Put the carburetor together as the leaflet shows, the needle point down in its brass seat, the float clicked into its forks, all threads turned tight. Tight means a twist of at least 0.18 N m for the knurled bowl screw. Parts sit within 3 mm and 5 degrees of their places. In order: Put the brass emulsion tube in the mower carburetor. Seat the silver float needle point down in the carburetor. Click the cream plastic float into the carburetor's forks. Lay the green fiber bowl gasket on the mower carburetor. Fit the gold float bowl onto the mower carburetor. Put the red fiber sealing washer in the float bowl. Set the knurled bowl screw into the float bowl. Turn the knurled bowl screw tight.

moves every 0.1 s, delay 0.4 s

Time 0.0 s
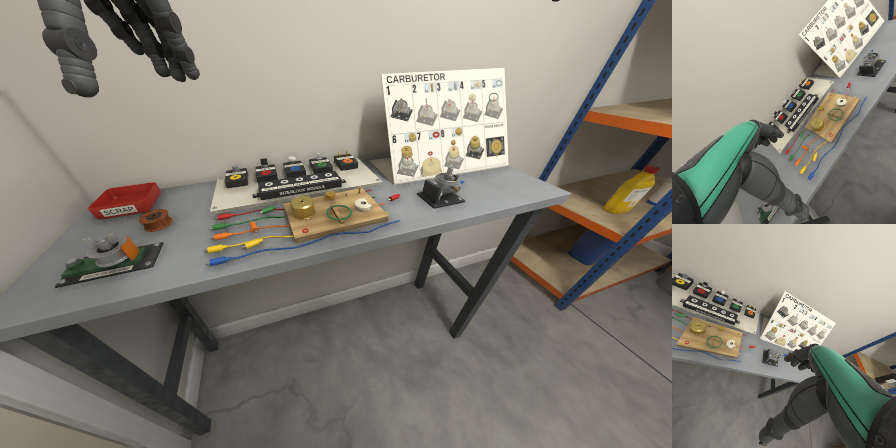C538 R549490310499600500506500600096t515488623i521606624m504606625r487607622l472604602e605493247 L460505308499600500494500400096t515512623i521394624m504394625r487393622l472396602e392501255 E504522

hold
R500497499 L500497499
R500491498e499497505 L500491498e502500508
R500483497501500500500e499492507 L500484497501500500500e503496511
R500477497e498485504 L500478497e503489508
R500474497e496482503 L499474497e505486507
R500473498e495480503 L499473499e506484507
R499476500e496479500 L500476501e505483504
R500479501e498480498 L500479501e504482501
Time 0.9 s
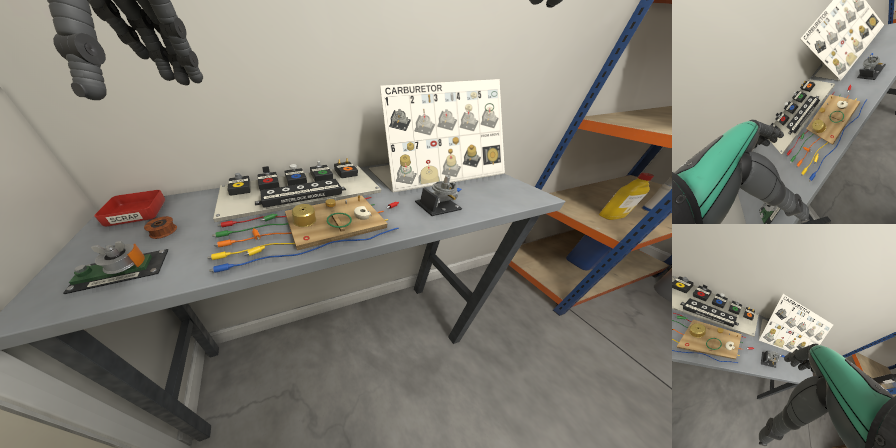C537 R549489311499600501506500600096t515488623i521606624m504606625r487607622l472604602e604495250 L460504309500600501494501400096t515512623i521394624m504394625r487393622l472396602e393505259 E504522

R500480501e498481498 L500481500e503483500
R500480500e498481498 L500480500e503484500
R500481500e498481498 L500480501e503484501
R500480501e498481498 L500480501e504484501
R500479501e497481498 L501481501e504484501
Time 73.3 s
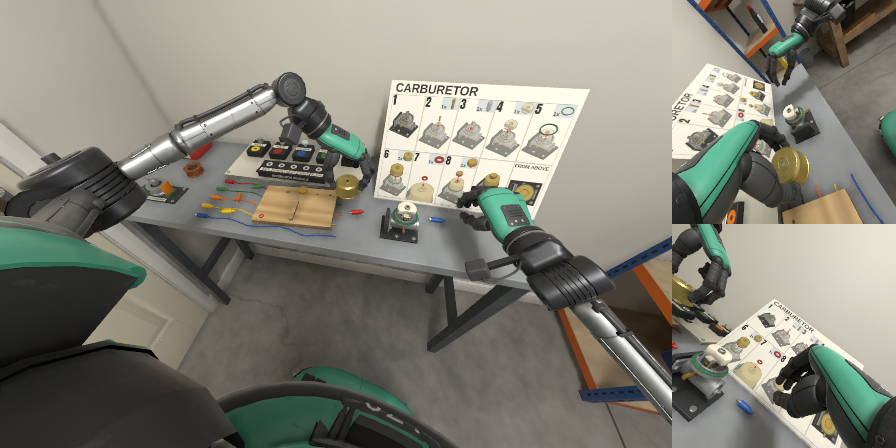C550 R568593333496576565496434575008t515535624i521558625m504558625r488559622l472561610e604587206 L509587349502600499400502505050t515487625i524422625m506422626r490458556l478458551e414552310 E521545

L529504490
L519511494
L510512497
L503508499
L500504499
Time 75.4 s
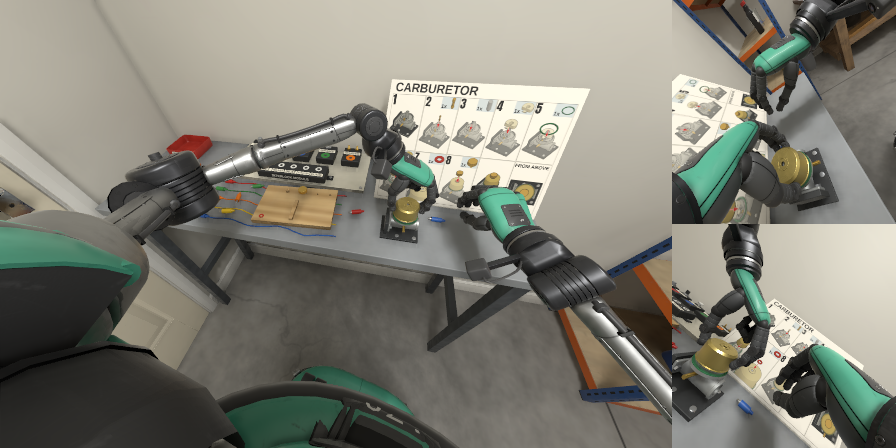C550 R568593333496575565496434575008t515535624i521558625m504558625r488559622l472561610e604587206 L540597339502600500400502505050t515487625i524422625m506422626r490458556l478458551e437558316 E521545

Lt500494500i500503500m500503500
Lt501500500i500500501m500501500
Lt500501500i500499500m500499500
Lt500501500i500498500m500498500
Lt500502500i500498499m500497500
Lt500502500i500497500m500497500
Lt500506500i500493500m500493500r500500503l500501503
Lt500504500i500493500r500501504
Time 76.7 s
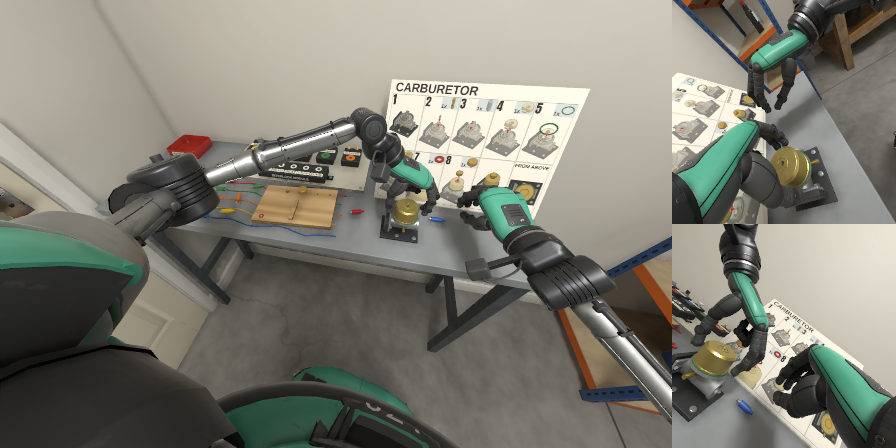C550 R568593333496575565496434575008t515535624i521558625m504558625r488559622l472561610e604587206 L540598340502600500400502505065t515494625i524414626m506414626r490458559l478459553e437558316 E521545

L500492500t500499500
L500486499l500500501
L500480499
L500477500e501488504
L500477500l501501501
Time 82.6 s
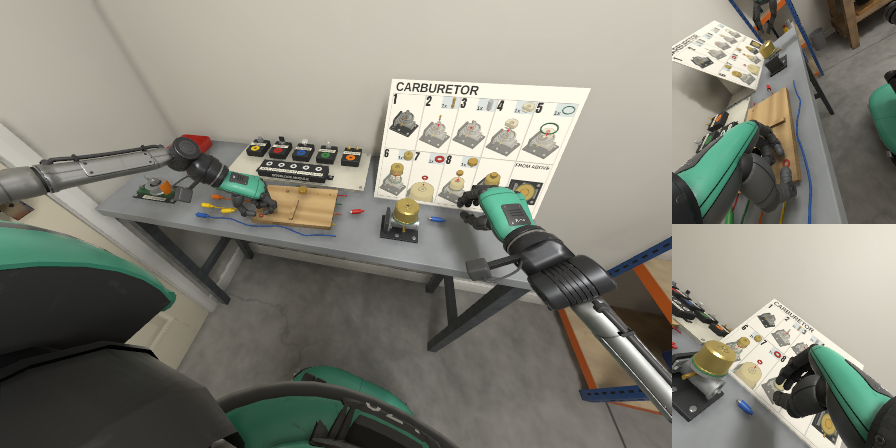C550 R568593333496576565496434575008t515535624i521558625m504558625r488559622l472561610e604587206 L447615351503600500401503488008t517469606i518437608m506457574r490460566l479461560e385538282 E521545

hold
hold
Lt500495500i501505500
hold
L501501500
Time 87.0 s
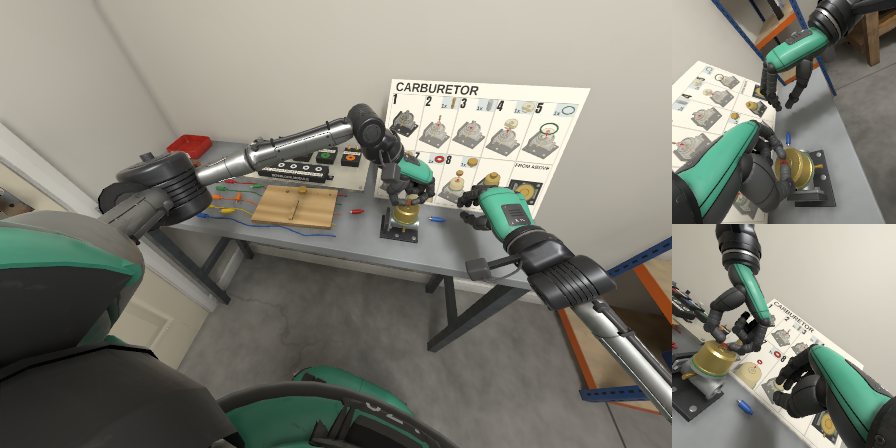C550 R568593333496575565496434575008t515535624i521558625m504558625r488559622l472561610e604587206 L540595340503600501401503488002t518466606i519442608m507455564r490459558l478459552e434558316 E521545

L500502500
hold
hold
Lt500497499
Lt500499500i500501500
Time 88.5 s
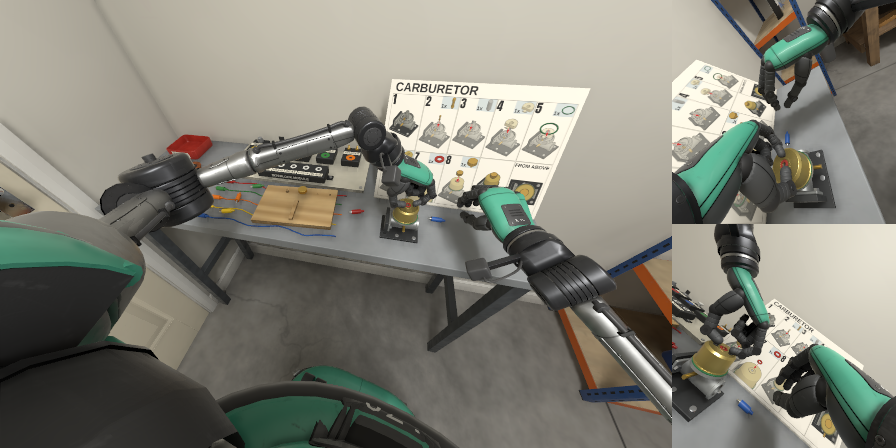C550 R568593333496575565496434575008t515535624i521558625m504558625r488559622l472561610e604587206 L540596340503600501401503488006t518469606i519439608m507455564r490459558l478459552e434558315 E521545

L500498500r500500502l500500502
L500495500r500500502
L500490500t500499500r500500502
L500485500r500500502
L500480499
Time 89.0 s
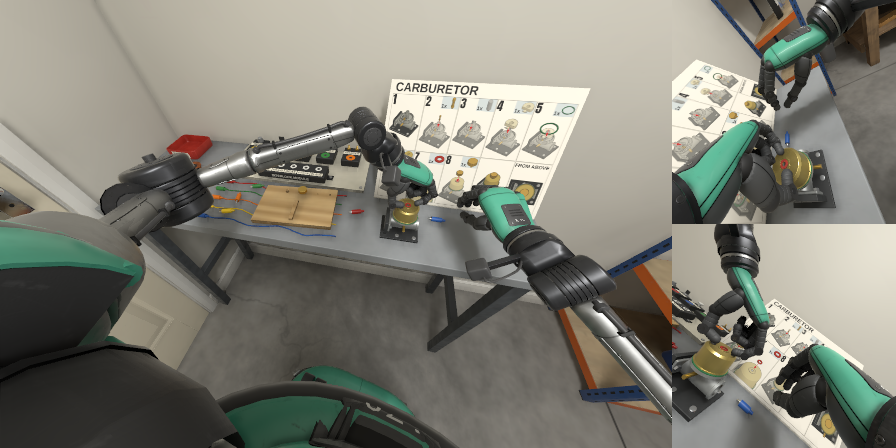C550 R568593333496575565496434575008t515535624i521558625m504558625r488559622l472561610e604587206 L540596340503600501401503488012t518472607i518435608m507456573r490460563l479461558e434558315 E521545

L500479499
L500481499
L500488500
hold
hold
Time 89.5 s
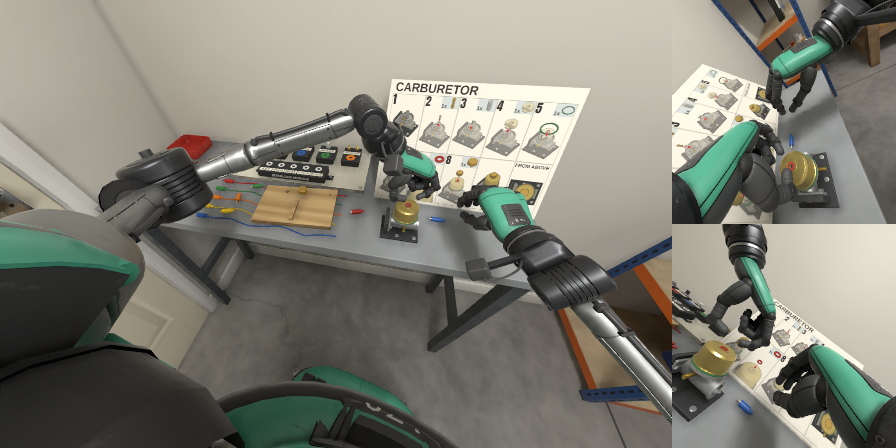C550 R568593333496575565496434575008t515535624i521558625m504558625r488559622l472561610e604587206 L540592340503600501401503488011t518472607i518435608m507456574r490460566l478461559e434556316 E521545

hold
Lt500500501i499499502m499500502
Lt500507508i499491510m499499512
Lt501521516i501476517m498486535
Lt500530515i504466513m498463546
Lt499530508i506472505m501443537
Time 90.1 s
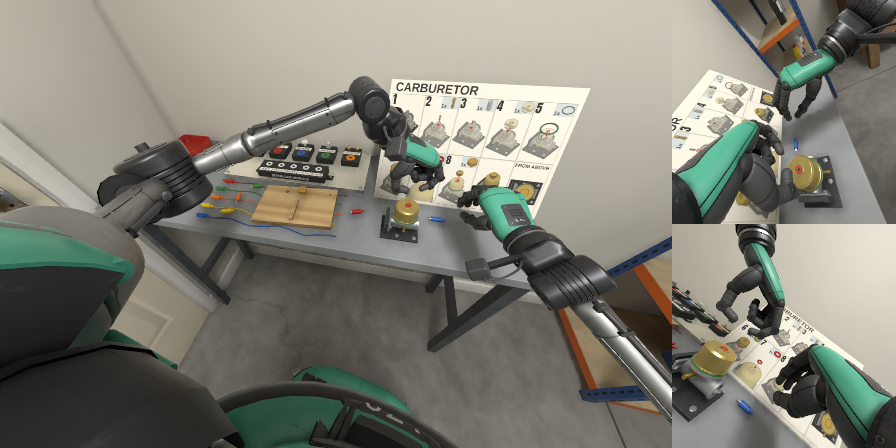C550 R568593333496575565496434575008t515535624i521558625m504558625r488559622l472561610e604587206 L540585340503600501401503488011t518471607i518435608m507456574r490460566l478461559e435554317 E521545

Lt498521501i505485500m502453517
Lt497511499i503495499m502472502
hold
Lm500496499
hold
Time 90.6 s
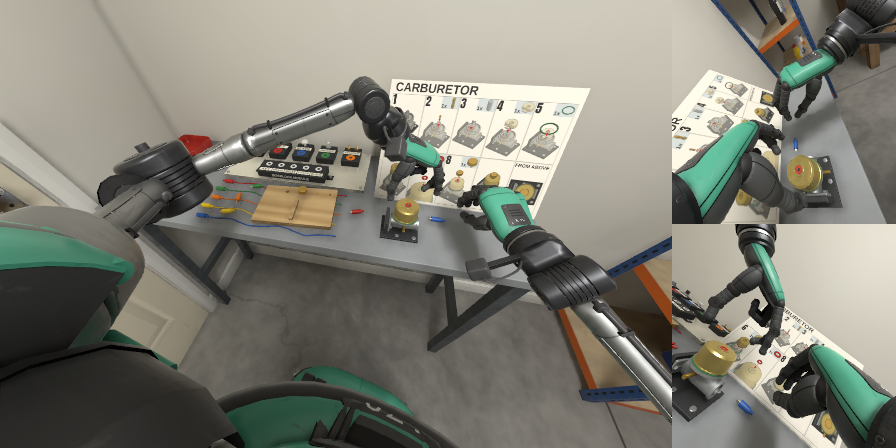C550 R568593333496575565496434575008t515535624i521558625m504558625r488559622l472561610e604587206 L540585340503600501401503488086t517505624i522397625m505411626r490460566l478461559e435554317 E521545

L495500502t500495501i500504500m500506500
L486501507t500489501i500510500m500512500
L476503512500498500500t500485501m500512500
L468504516500496500500t500487500i501506498m500512500
L460504519499493500500t500489500i501507499m500512500e468495490
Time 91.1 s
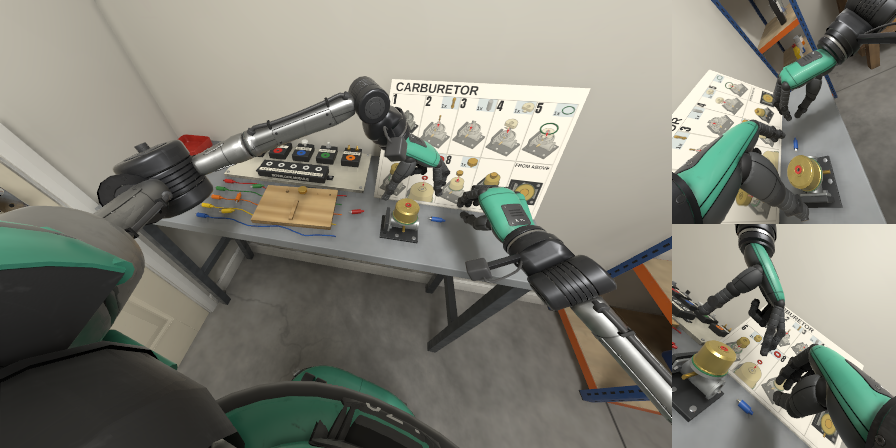C550 R568593333496575565496434575008t515535624i521558625m504558625r488559622l472561610e604587206 L540585340503600501401503488096t515512623i523397625m506394625r490460566l478461559e435554317 E521545

L453505523500488500500t500488500i500511500m500512500
L448506526500483501500t500487500i500513500m500512500
L444507527500480501500t500489500i500512500m500512500
L443506528500479501500t500500499i500501500m500501500
L444506527499478501500t500496499i500503500m500503499r500500498l501500499
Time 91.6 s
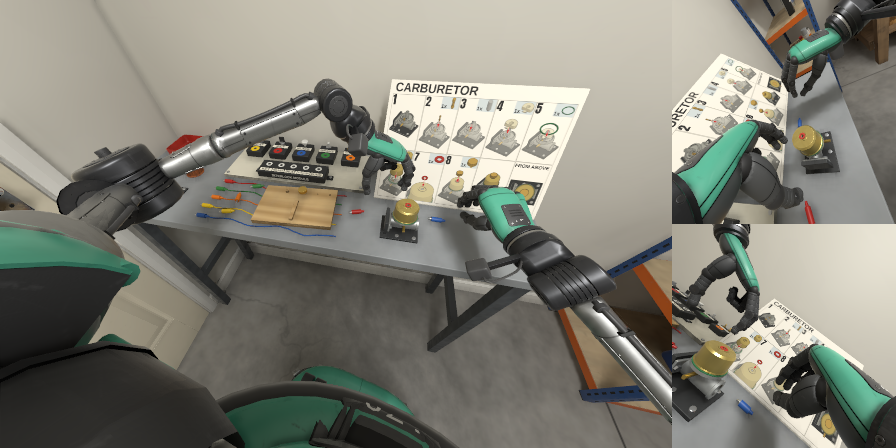C550 R568593333496575565496434575008t515535624i521558625m504558625r488559622l472561610e604587206 L524587348503600501402504480065t515492624i524412625m506414625r490460566l478461559e424554314 E521545

L447506527500480501500t500498500i500504500m500503500r501500500l501500500
L451506524500482501500i500505500r500500501
L457506521500485500500i500501500m500500501r500500501
L464509518500488500500t500494499i500503499m500502499r500500498l500500499
L473513513500492501500t500499500i500501500m500501500r500500499l500500501
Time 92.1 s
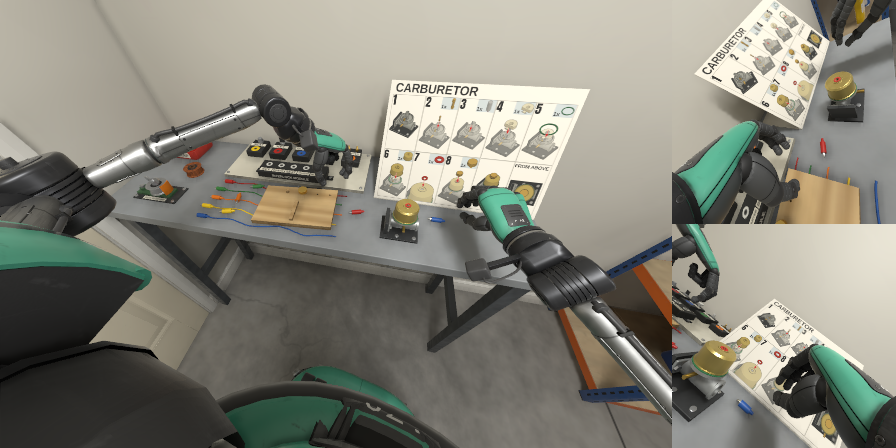C550 R568593334496575565496434575008t515535624i521558625m504558625r488559622l472561610e604587206 L494591362502600501417502445043t515482624i524423625m506424625r490460565l479461559e405550303 E521545

L483517508500495501500t500496500i500503500m500503500r500500499l500500499
L492515504t500502501i500500501m500500501r500500501l500500501
L498510502m500499500e500497501
L500505500t500502500i500499500e500497501
hold
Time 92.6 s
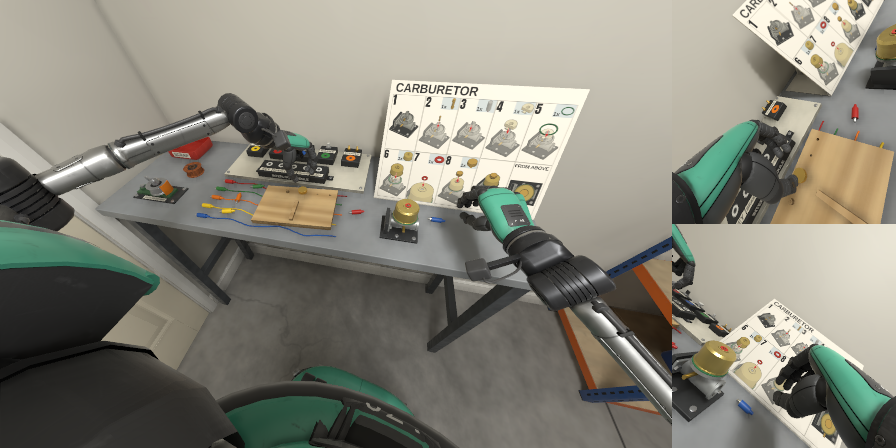C550 R568593334496575565496434575008t515535624i521558625m504558625r488559622l472561610e604587206 L475596372501600501431502428034t515477624i524428625m506428625r490460565l479461559e396547296 E521545

hold
L500500500
hold
hold
hold
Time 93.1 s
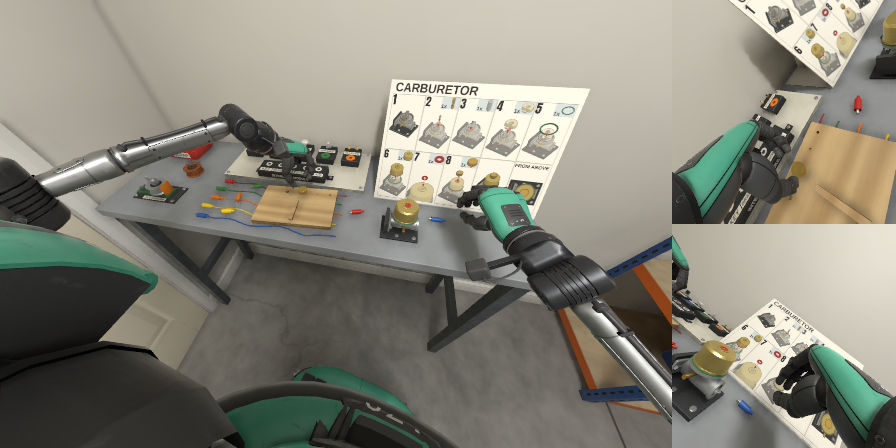C550 R568593333496575565496434575008t515535624i521558625m504558625r488559622l472561610e604587206 L474600373501600501432502427036t515479624i524428625m506428625r490460566l479461560e396547296 E521545

L499505500
L498511500
L499515500
L500516500
L500516500
L500513500
L499508500
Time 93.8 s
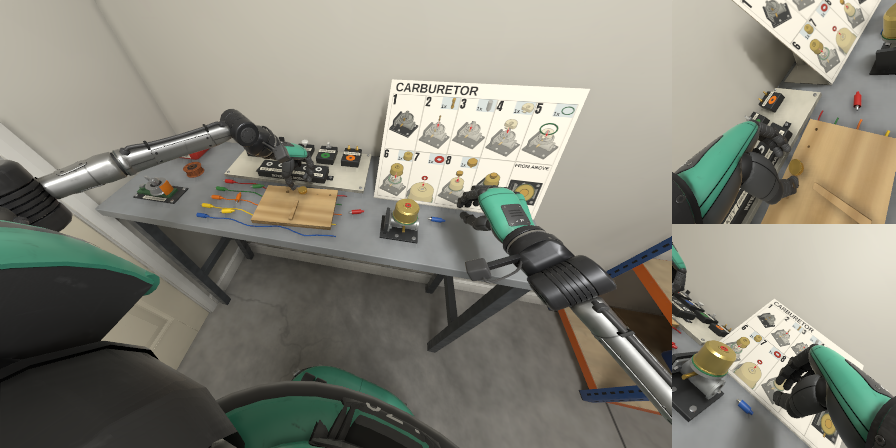C550 R568593333496575565496434575008t515535624i521558625m504558625r488559622l472561610e604587206 L473604373501600501432501427036t515479624i524428625m506428625r490460566l479461560e396547296 E521545

L499504500
L500501500
hold
L500500500
hold
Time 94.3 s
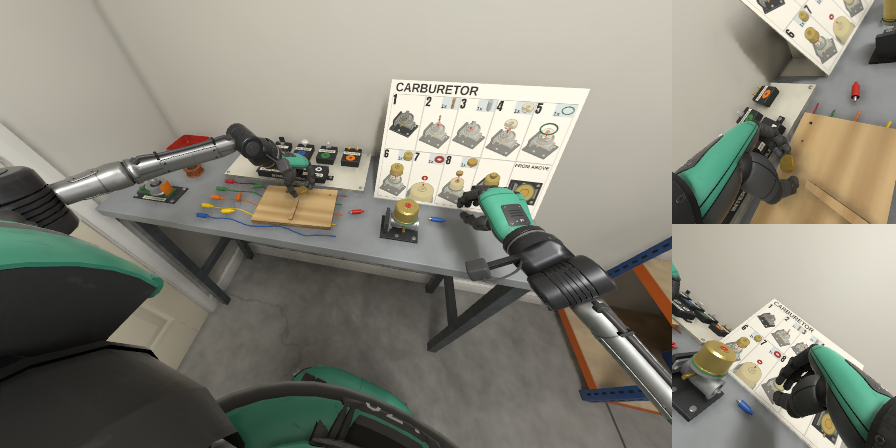C550 R568593333496576565496434575008t515535624i521558625m504558625r488559622l472561610e604587206 L473610373501600501432501427036t515479624i524428625m506428625r490460566l479461560e397549296 E521545

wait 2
Lt500495500i500505500m500505500
L501499500
Lt500495500i500505500m500505500
Lt500496500i500505500m500505500
Lt500496500i500505500m500505500
Lt500496500i500505500m500505500
Lt500501500i500501500m500501500
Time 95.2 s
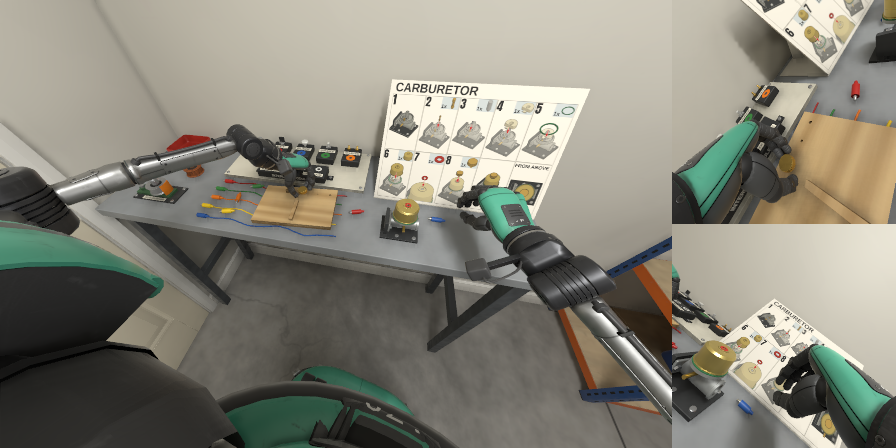C550 R568593333496575565496434575008t515535624i521558625m504558625r488559622l472561610e604587206 L473611373501600501432502427029t515475624i524431625m506431625r490460566l479461560e397549296 E521545

Lt500494498i499503499m500503498r500500499l500500499
Lt501487496i499506498m500506497r500500497l500500497
Lt501482495i499508498m500508497l501500497
L500496499t501484495i499508497r500500497
L500491499t501484495m500508497r500500497l501499498
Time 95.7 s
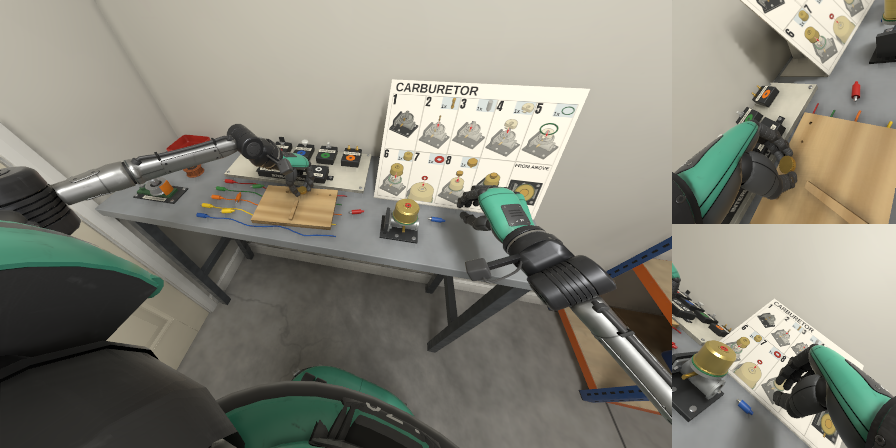C550 R568593333496575565496434575008t515535624i521558625m504558625r488559622l472561610e604587206 L473610373501600501432502427021t515472625i524436626m506436626r490460566l479461560e397550296 E521545

L500484500i498509497l500500498
L501477499m499509497r500500497l500500498
L505470497r500500497l500500498
L513465494500499500500
L525469487i499508498r500499498l500499498
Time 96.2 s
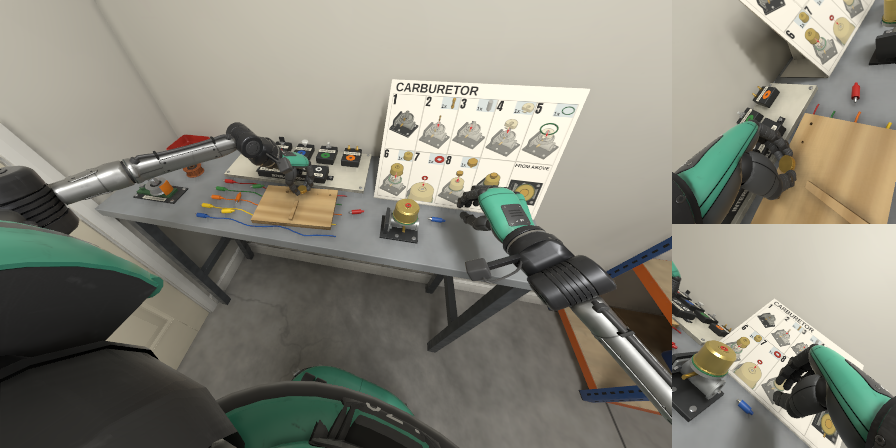C550 R568593333496576565496434575008t515535624i521558625m504558625r488559622l472561610e604587206 L473609373501600501432502427018t515470624i524437625m506436625r490460562l479460556e396549296 E521545

L539476480
L549483476
L553487474500499500500r499499499l500499499e524507520
L554488473e528506521
L554488472
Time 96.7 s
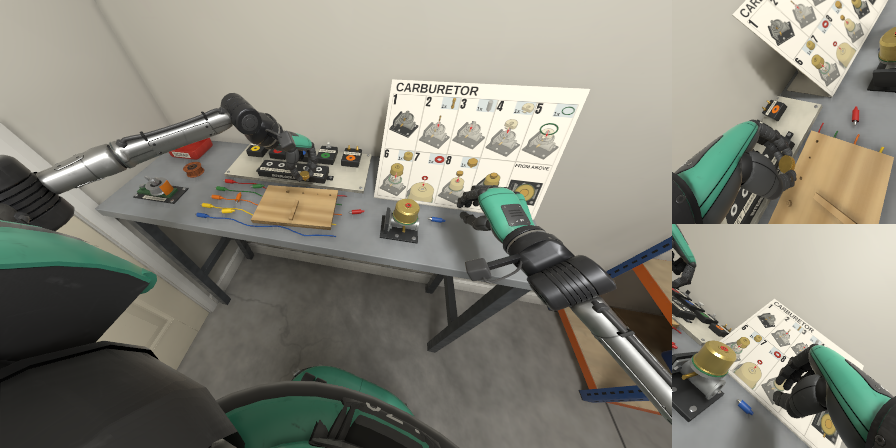C550 R568593333496575565496434575008t515535624i521558625m504558625r488559622l472561610e604587206 L479594370501600501432502426018t515470624i524437625m506437625r491460558l479460553e397547297 E521545

L553489472499499500500r500499499l500500499
L551490474
L548489476
L544490477
L539493480501499499500e535499512
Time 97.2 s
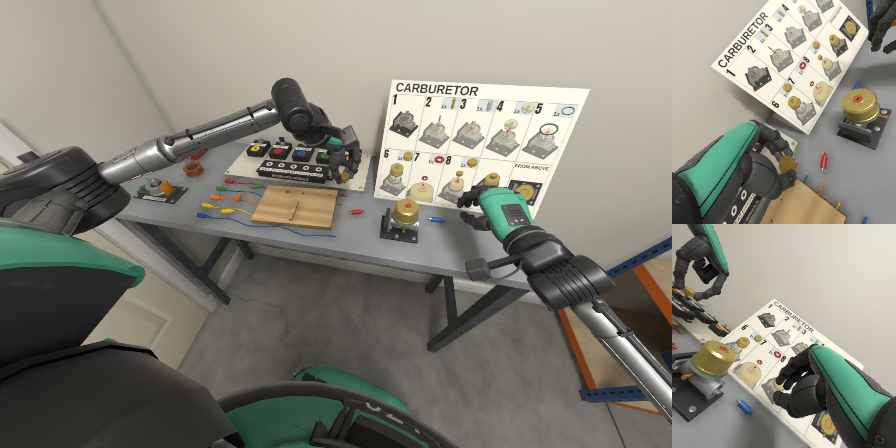C550 R568593334496575565496434575008t515535624i521558625m504558625r488559622l472561610e604587206 L507586356501600502433502426018t515470624i524437625m506437625r490458557l478458552e410551307 E521545

L534496483
L526501486500500500500
L518508490
L509511495
L503508498
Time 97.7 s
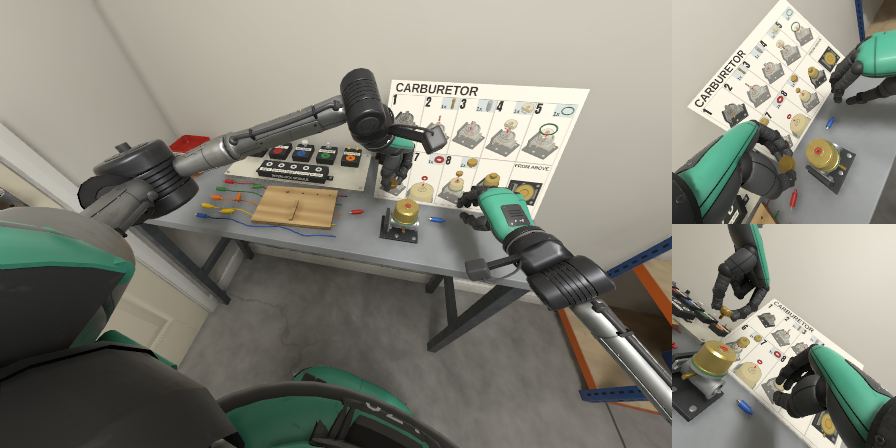C550 R568593333496576565496434575008t515535624i521558625m504558625r488559622l472561610e604587206 L531581344501600501434502425018t515470624i524437625m506437625r490458556l478458551e431553316 E521545

L500504500
L500502500
Lt500485495i499509497r500499500
hold
hold
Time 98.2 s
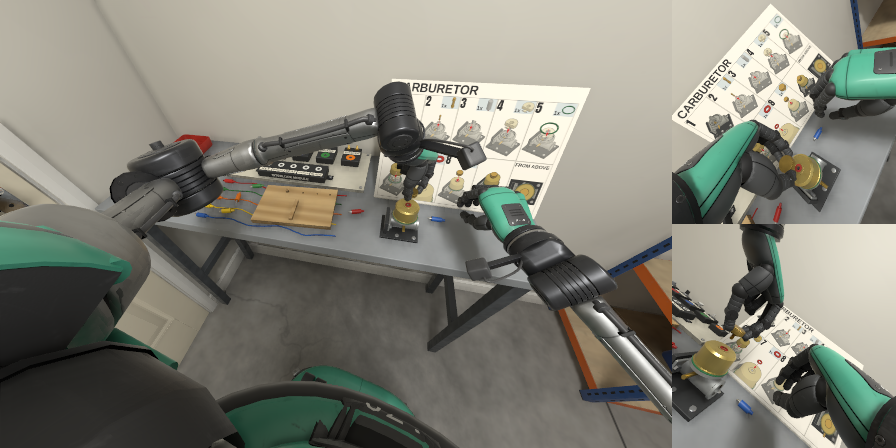C550 R568593333496575565496434575008t515535624i521558625m504558625r488559622l472561610e604587206 L540584339501600501434502425018t515470624i524437625m506437625r490458556l478458551e439554318 E521545

hold
L500501500500484500500
L500502500500469500500
L501501499500463500500
L501501499500463501500
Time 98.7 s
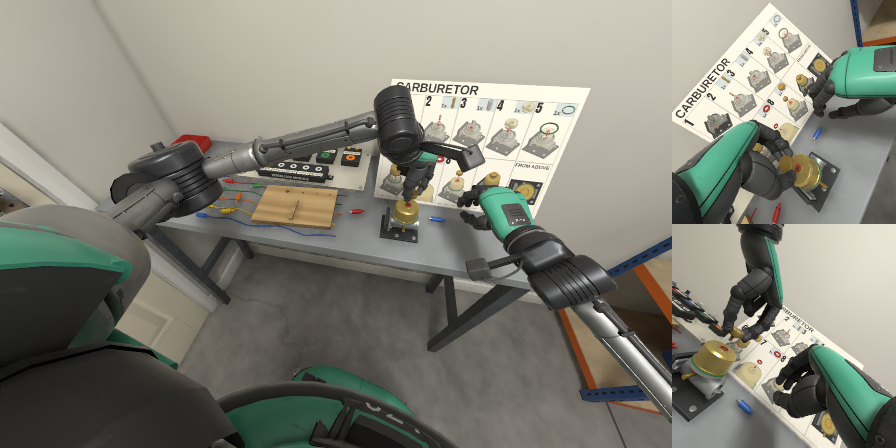C550 R568593333496575565496434575008t515535624i521558625m504558625r488559622l472561610e604587206 L540585339501600501434502425018t515470624i524438625m506437625r490457556l478458551e439555318 E521545

L501501499500463501500e536500499
L501501500500462501500
L501500500500462500500e534489499
L501501499499463500500e530469503
L501500500500463500500e529453504
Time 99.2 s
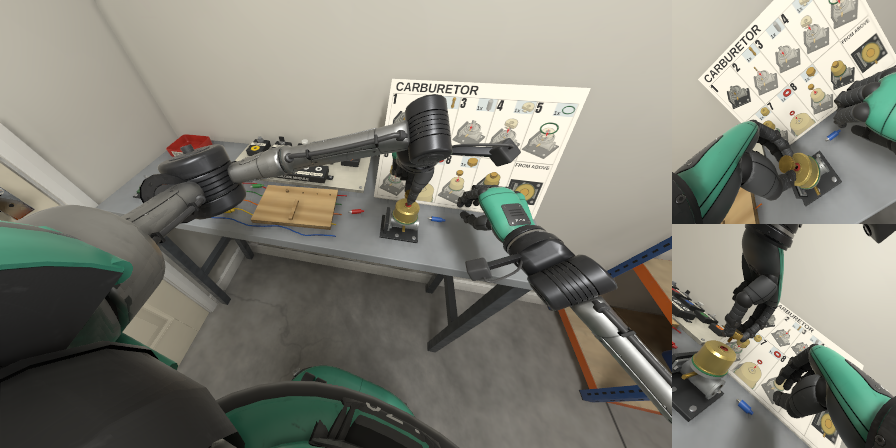C550 R568593333496576565496434575008t515535624i521558625m504558625r488559622l472561610e604587206 L540586339501600501471501404018t515470624i524438625m506437625r490457556l478458551e450557318 E521545

L501500500500463500500e527450501
L500499500500463500500e529458495
L500499501499463500500e529468491
L501499500499463499500e528475489
L501501499500465499500e525485489
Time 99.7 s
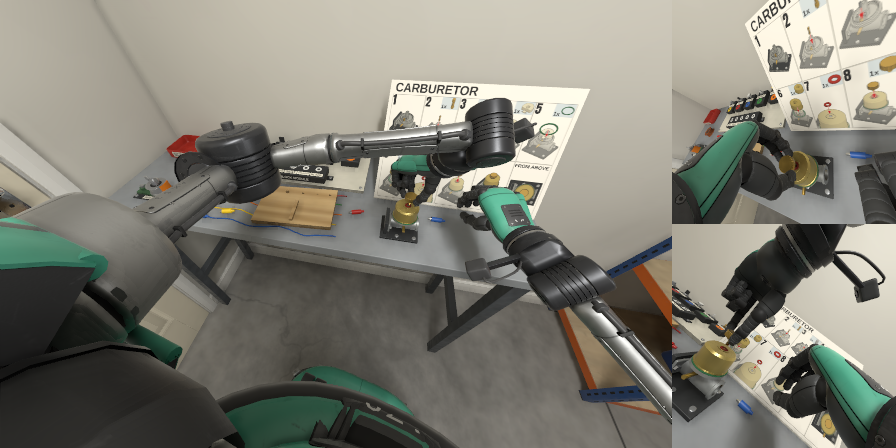C550 R568593334496575565496434575008t515535624i521558625m504558625r488559622l472561610e604587206 L541588339500600500545500411018t515470624i524438625m506437625r490457556l478459551e467546318 E521545

L501500500500477500500e516490491
L500500500499490500500
L500500499
Le501496499
L500500500
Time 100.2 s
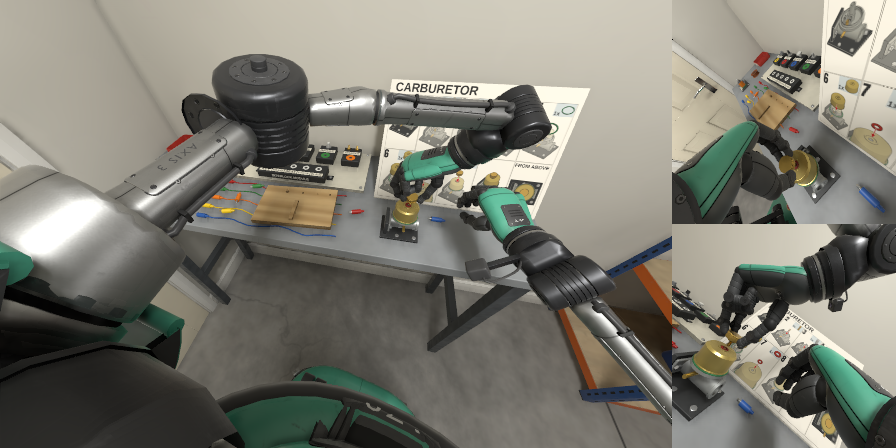C550 R568593333496576565496434575008t515535624i521558625m504558625r488559622l472561610e604587206 L541588339501600500591499459018t515470624i524438625m506437625r490457556l478459551e481529314 E521545

hold
Le500498500
hold
hold
L500499500
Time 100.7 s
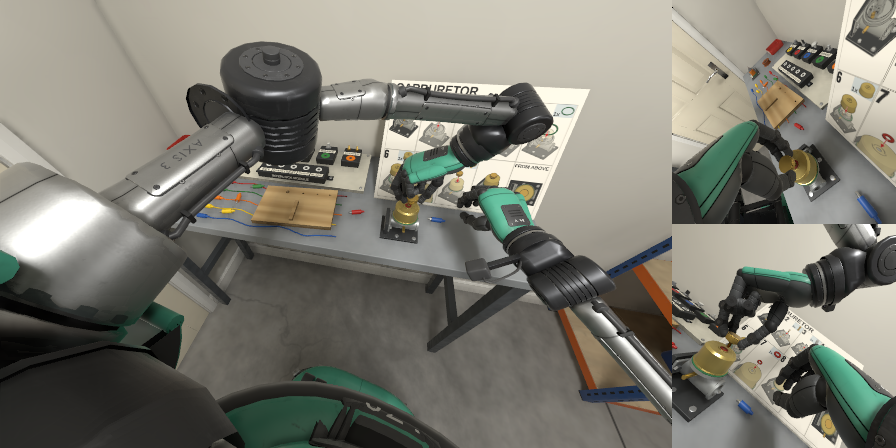C550 R568593334496575565496434575008t515535624i521558625m504558625r488559622l472561610e604587206 L541588340501600499595499468018t515470624i524438625m506437625r490457556l478459551e484527313 E521545

hold
L499501501e500496499
L498502502e499494499
L498501502e499494499
Le500495499
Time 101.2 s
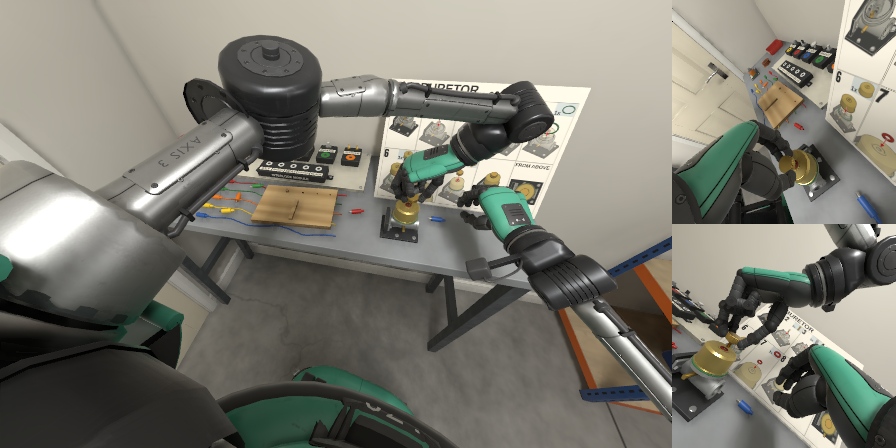C550 R568592333496575565496434575008t515535624i521558625m504558625r488559622l472561610e604586206 L541588339501600499595499468018t515470624i524438625m506437625r490457556l478459551e484526313 E521545

Lt501485496i498508497m501509496
L499500500
hold
hold
hold
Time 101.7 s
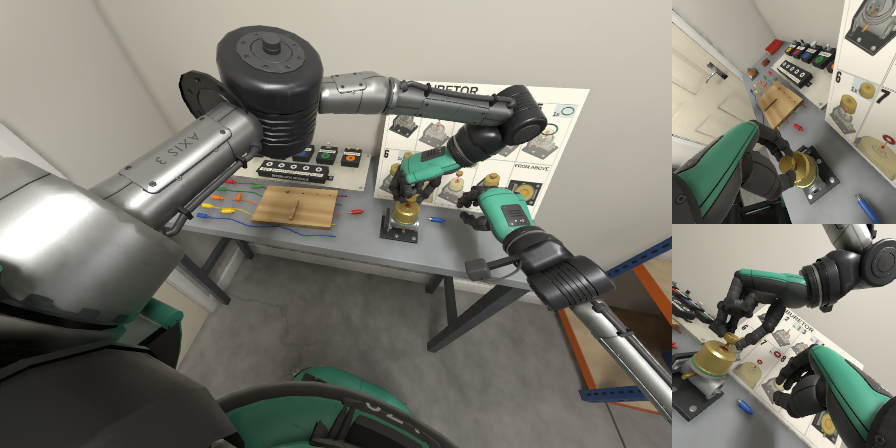C550 R568593334496576565496434575008t515535624i521558625m504558625r488559622l472561610e604587206 L540589340501600499595499468018t515470624i524438625m506437625r490457556l478459551e484525312 E521545

hold
L500501500
hold
L499501500
L499501500
L500502500
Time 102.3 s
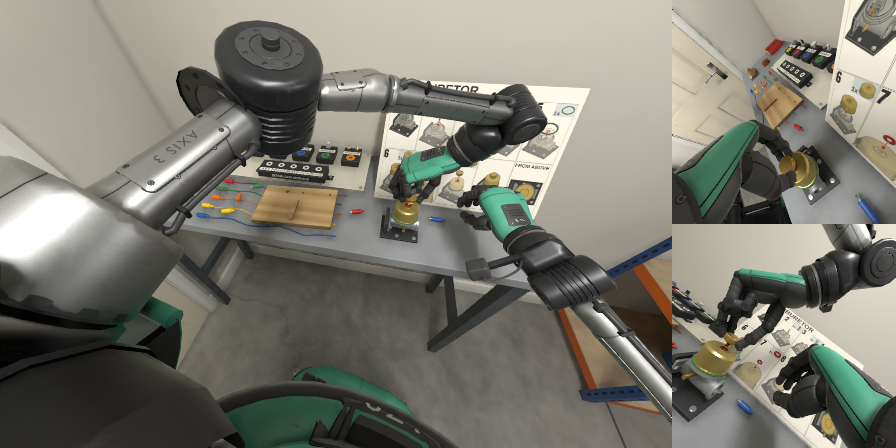C550 R568593333496575565496434575008t515535624i521558625m504558625r488559622l472561610e604587206 L540589340501600499595499468018t515471624i524438625m507437625r490457556l478459551e484524312 E521545

L500502499
hold
L499501500t502483495i498507498
L499501500
L500501500
